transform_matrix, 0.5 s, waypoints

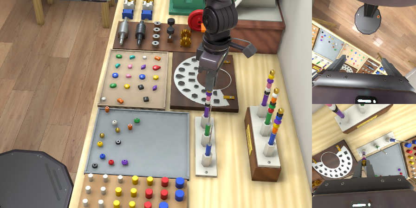R 601 -453 168, 0 0 -100, -76 -65 0, 12. L 304 -52 413, 0 0 -100, 0 100 0, 110. Base. Camera 85 -1170 922, 32 65 -69, 90 -43 2
right matrix: 0.648 -0.762 0.002 0.601 -0.762 -0.648 0.000 -0.453 0.002 -0.002 -1.000 0.168; gripper: 0.012
left matrix: -1.000 0.001 -0.002 0.304 0.001 1.000 0.003 -0.052 0.002 0.003 -1.000 0.413; gripper: 0.110
base: 0.000 0.000 0.000

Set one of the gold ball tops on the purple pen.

right matrix: -0.336 -0.942 0.002 0.601 -0.942 0.336 0.000 -0.454 -0.001 -0.002 -1.000 0.166; gripper: 0.007
left matrix: -1.000 0.000 -0.002 0.304 0.000 1.000 0.003 -0.052 0.002 0.003 -1.000 0.413
